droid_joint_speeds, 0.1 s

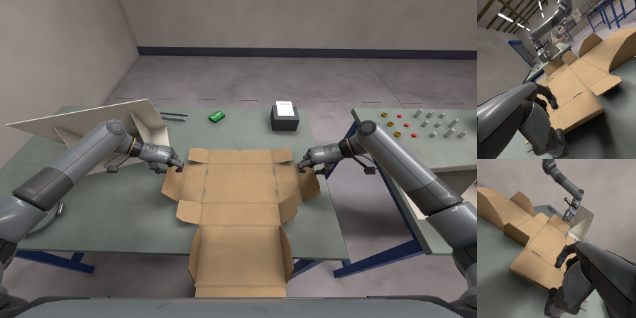R joints 17 53 -19 92 101 -74 -72, 519 -260 77, 2 20 -98, 11 97 20, 24, tips 17 17 109, 26 72 109, 6 44 75, -13 40 67. L joints 21 56 -26 93 105 -69 -72, 522 243 78, 3 -20 -98, -9 97 -21, 24, tips 17 -18 109, 26 -72 109, 6 -44 75, -13 -40 67. Torso joints 691. Base. Head 0 52. Camera 123 0 659, 62 0 -79, 0 -100 0

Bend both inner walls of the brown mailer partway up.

[-0.02, 0.01, 0.00, 0.04, -0.01, 0.02, 0.02, 0.90, 0.000, 0.000, 0.000, 0.000, 0.000, 0.000, 0.000, 0.000, 0.000, 0.000, 0.000, 0.000, 0.00, 0.00, 0.00, 0.00, -0.01, 0.00, 0.01, 0.77, 0.000, 0.000, 0.000, 0.000, 0.000, 0.000, 0.000, 0.000, 0.000, 0.000, 0.000, 0.000, 0.000, 0.000, 0.000, 0.00, 0.00, 0.00]
